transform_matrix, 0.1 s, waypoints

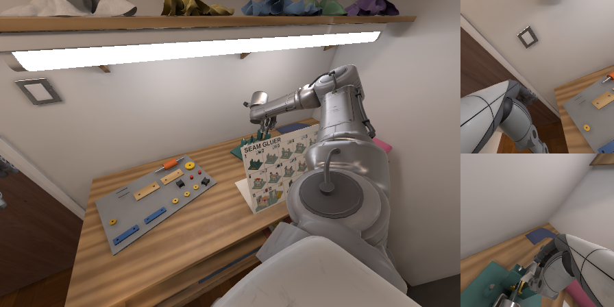R 551 -770 148, 0 -3 -100, -1 -100 3, 21, tips 16 33 134, 26 69 136, 7 70 136, -11 74 131. L 635 150 361, 0 0 -100, -100 0 0, 104, tips 9 10 133, 25 -112 135, 6 -113 135, -11 -113 131. Base. Head -44 41. Camera 116 -61 654, 54 -52 -66, -70 -72 0
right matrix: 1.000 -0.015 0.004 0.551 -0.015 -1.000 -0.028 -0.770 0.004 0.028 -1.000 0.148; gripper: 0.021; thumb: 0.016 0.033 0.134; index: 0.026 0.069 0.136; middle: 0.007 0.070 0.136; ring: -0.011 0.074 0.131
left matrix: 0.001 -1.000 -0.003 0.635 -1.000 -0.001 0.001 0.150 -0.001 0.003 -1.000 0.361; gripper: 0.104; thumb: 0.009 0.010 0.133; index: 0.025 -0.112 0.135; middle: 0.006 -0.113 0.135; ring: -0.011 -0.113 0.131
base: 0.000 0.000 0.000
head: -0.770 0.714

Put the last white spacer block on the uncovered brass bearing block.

right matrix: 1.000 -0.011 0.002 0.551 -0.011 -1.000 -0.018 -0.770 0.002 0.018 -1.000 0.131; gripper: 0.007; thumb: 0.022 0.063 0.122; index: 0.022 0.047 0.127; middle: 0.006 0.057 0.131; ring: -0.011 0.075 0.131
left matrix: 0.001 -1.000 -0.002 0.635 -1.000 -0.001 0.000 0.151 0.000 0.002 -1.000 0.361
head: -0.766 0.713
